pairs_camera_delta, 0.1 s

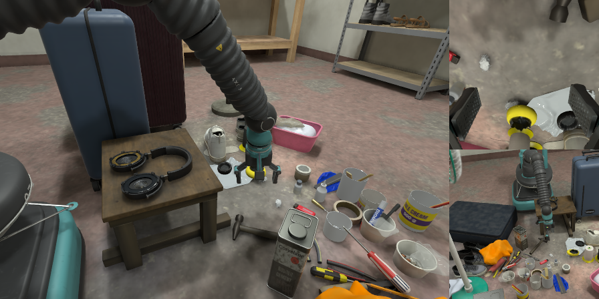R 99 98 732, 5 77 64, -100 1 6, 96. Camera 585, 3 -85 -53

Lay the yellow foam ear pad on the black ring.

position x=+1 y=-6 z=+9 rotation rx=+1.9 ry=+7.4 rz=+6.4
